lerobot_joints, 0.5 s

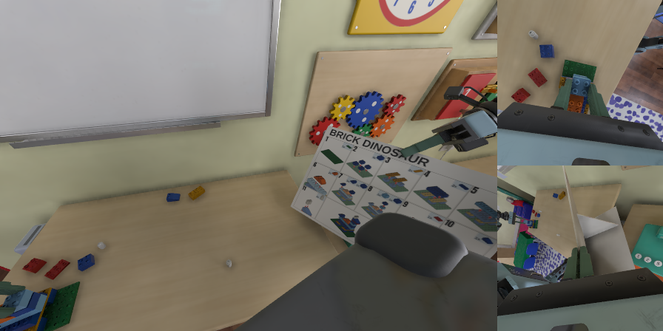R joints 145 117 -90 101 -54 98 -15, 288 -553 320, 43 59 -68, 32 -81 -49, 3. L joints 105 67 -89 95 -78 77 -68, 490 371 116, -2 -29 -96, -100 6 1, 30. Torso joints 427. Base. Camera 177 -40 565, 67 -36 -65, -47 -88 0
{"right_j1.pos": 144.5, "right_j2.pos": 116.9, "right_j3.pos": -90.1, "right_j4.pos": 100.9, "right_j5.pos": -54.5, "right_j6.pos": 97.7, "right_j7.pos": -14.8, "right_grip.pos": 2, "left_j1.pos": 104.8, "left_j2.pos": 67.3, "left_j3.pos": -88.6, "left_j4.pos": 94.8, "left_j5.pos": -78.4, "left_j6.pos": 76.6, "left_j7.pos": -68.5, "left_grip.pos": 28, "t1.pos": 427.0, "forward.pos": 0.0, "left.pos": 0.0, "turn_left.pos": 0.0}

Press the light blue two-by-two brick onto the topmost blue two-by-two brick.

{"right_j1.pos": 144.5, "right_j2.pos": 116.6, "right_j3.pos": -90.0, "right_j4.pos": 100.8, "right_j5.pos": -54.3, "right_j6.pos": 97.7, "right_j7.pos": -14.4, "right_grip.pos": 0, "left_j1.pos": 103.5, "left_j2.pos": 66.6, "left_j3.pos": -89.1, "left_j4.pos": 94.3, "left_j5.pos": -79.5, "left_j6.pos": 75.2, "left_j7.pos": -68.4, "left_grip.pos": 0, "t1.pos": 426.6, "forward.pos": 0.2, "left.pos": 0.2, "turn_left.pos": 0.0}
